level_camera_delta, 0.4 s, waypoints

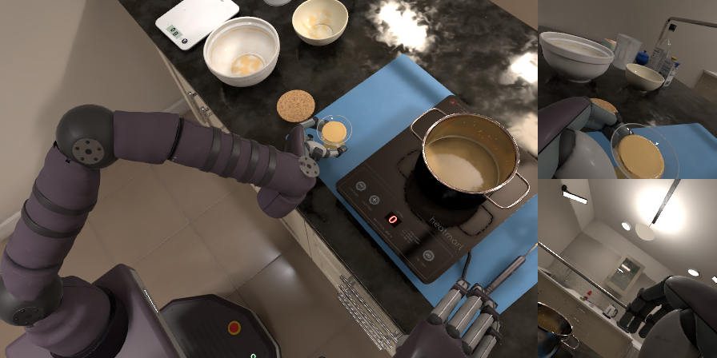R 164 607 64, 54 64 54, 46 -77 45, 50, tips 15 9 140, 21 74 140, 4 74 140, -12 75 136, -27 77 121. L 33 850 477, 72 57 40, 48 0 -88, 42, tips 16 -4 140, 24 -61 141, 6 -61 140, -9 -32 70, -22 -32 62. Camera 895, -13 91 40, 99 14 0

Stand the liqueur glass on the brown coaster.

R500500500t500500500i500500500m500500500r500500500l500500500 L500500500500500500493t500500500i500508500m500508500r500500500l500500500
